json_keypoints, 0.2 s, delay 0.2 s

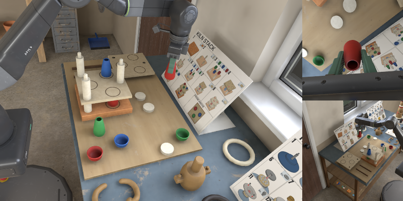R 729 114 212, 0 0 -100, 48 88 0, 35. Base. Camera 386 -615 724, 27 70 -66, 96 -25 13
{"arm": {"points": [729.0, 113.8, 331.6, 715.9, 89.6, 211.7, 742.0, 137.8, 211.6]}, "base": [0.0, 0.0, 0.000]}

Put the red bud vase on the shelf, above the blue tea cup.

{"arm": {"points": [656.4, 123.4, 387.9, 644.3, 101.8, 267.9, 667.5, 144.7, 267.8]}, "base": [-0.1, 0.0, 0.000]}
